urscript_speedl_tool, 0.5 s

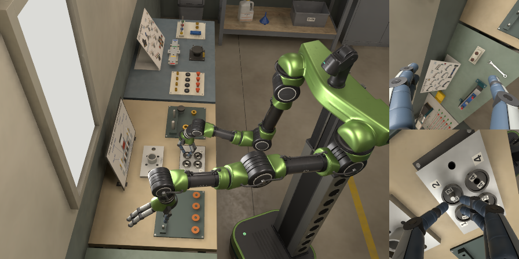R 17 1637 1349, 4 100 -6, 89 -6 -45, 20, tips 0 -19 146, 12 18 147, -12 18 146. L -118 1209 671, -47 87 -14, 81 49 32, 126, tips 0 75 145, 12 -74 147, -12 -74 147. Base. Camera 2561, 3 73 68, 100 -4 0

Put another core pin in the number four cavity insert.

speedl(in_tool([-0.221, 0.034, -0.015, 0.04, 0.01, 0.00]), a=5) # right
rq_move(212) # right
set_thumb([0.000, 0.000, 0.000]) # right
set_index([0.000, 0.000, 0.000]) # right
set_middle([0.000, 0.000, 0.000]) # right
speedl(in_tool([0.000, 0.000, 0.000, 0.00, 0.00, 0.00]), a=5) # left
rq_move(0) # left
set_thumb([0.000, 0.000, 0.000]) # left
set_index([0.000, 0.000, 0.000]) # left
set_middle([0.000, 0.000, 0.000]) # left
set_base([0.000, 0.000, 0.000])
